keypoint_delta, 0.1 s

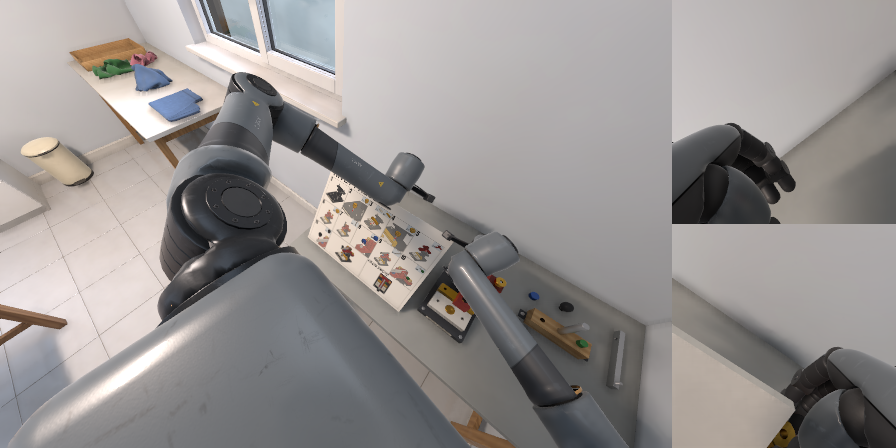R 388 604 298, 0 100 0, 74 0 67, 20, tips 15 29 124, 25 66 124, 6 65 124, -13 41 60. L 200 559 511, -17 98 9, -50 -1 -86, 35, tips 16 -21 124, 26 -72 125, 6 -73 125, -13 -40 67. Base. Head 50 55. Camera 1534, 0 82 57, 100 0 0

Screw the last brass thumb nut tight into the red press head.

R501500500502500492498500508t501499500i500502500m500501500r500500501 L501500500502500504497500496t500500500i500500500m500500500r500500500 B500500500
